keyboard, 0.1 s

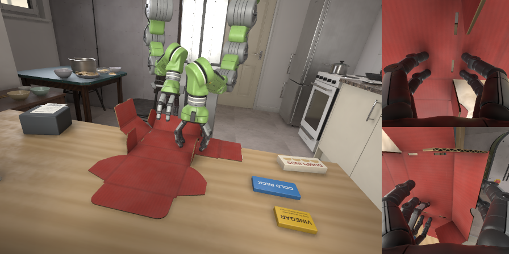R -71 288 747, -7 94 -32, 18 33 93, 106, tips 18 -60 147, 18 62 146, -18 62 146, -18 -61 147. L 33 335 623, -1 100 -1, 98 0 -20, 56, tips 18 35 146, 18 -37 147, -18 -36 146, -18 36 147. Base. Camera 1103, 3 40 92, 100 -9 0

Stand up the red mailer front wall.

R> a2 r3 s8 i2 x3 L> z10
